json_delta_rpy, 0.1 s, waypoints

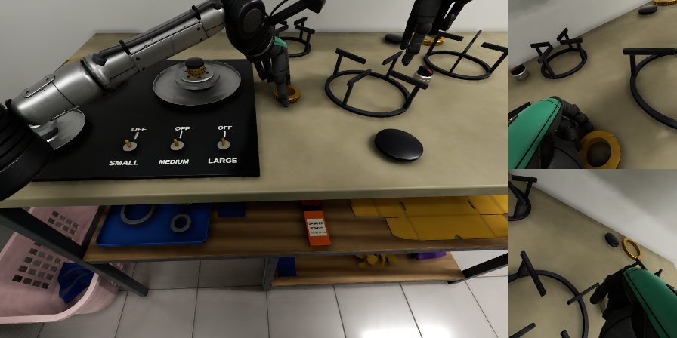R 689 -311 101, 0 0 -100, 93 -36 0, 33, tips 15 13 125, 15 80 126, 6 44 74, -10 40 66, -21 39 60. L 687 -86 15, -6 -34 -94, -99 17 1, 41, tips 15 -8 124, 15 -85 125, 6 -43 74, -10 -40 66, -21 -39 60. Base. Camera 240 -2 286, 64 -2 -77, -2 -100 1

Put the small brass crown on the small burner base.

{"right": {"position": {"x": -0.5, "y": 0.1, "z": -0.2}, "rotation": {"roll": -0.4, "pitch": -0.1, "yaw": 0.3}, "thumb": {"thumb_x": 0.0, "thumb_y": 0.1, "thumb_z": 0.0}, "index": {"index_x": 0.1, "index_y": -0.2, "index_z": -0.1}, "middle": {"middle_x": 0.0, "middle_y": 0.0, "middle_z": 0.1}, "ring": {"ring_x": -0.1, "ring_y": 0.1, "ring_z": -0.5}, "little": {"little_x": 0.2, "little_y": 0.0, "little_z": 0.0}}, "left": {"position": {"x": 0.0, "y": -0.3, "z": -4.2}, "rotation": {"roll": 0.0, "pitch": 0.0, "yaw": 0.8}, "grip": 0.26, "thumb": {"thumb_x": 0.0, "thumb_y": -5.0, "thumb_z": 0.0}, "index": {"index_x": 0.0, "index_y": 5.0, "index_z": 0.0}, "middle": {"middle_x": 0.0, "middle_y": -0.4, "middle_z": 0.0}, "ring": {"ring_x": 0.1, "ring_y": 0.0, "ring_z": 0.2}, "little": {"little_x": 0.5, "little_y": 0.0, "little_z": -0.2}}, "base": {"forward": -0.2, "left": 0.3, "turn_left": 0.1}}
